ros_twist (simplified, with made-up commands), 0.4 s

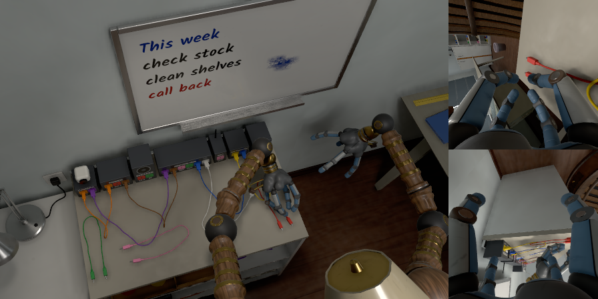R 744 -405 94, 9 49 -86, -59 73 36, 195, tips 0 -110 179, 109 0 179, 0 109 179, -109 0 179. L 580 -141 62, -76 -19 -62, 26 79 -55, 34, tips 0 27 179, 27 0 179, 0 -27 179, -28 0 178. Base. Camera 67 357 1755, 44 -17 -88, -29 -96 4

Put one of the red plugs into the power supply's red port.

right_twist: {linear: {x: 0.000, y: 0.000, z: 0.000}, angular: {x: 0.00, y: 0.00, z: 0.00}}
right_gripper: {position: 0.195}
right_thumb: {thumb_x: 0.000, thumb_y: 0.000, thumb_z: 0.000}
right_index: {index_x: 0.000, index_y: 0.000, index_z: 0.000}
right_middle: {middle_x: 0.000, middle_y: 0.000, middle_z: 0.000}
right_ring: {ring_x: 0.000, ring_y: 0.000, ring_z: 0.000}
left_twist: {linear: {x: -0.025, y: -0.005, z: -0.017}, angular: {x: 0.00, y: 0.00, z: 0.01}}
left_gripper: {position: 0.035}
left_thumb: {thumb_x: 0.000, thumb_y: 0.000, thumb_z: 0.000}
left_index: {index_x: 0.000, index_y: 0.000, index_z: 0.000}
left_middle: {middle_x: 0.000, middle_y: 0.000, middle_z: 0.000}
left_ring: {ring_x: 0.000, ring_y: 0.000, ring_z: 0.000}
cmd_vel: {linear: {x: 0.000, y: 0.000}, angular: {z: 0.000}}
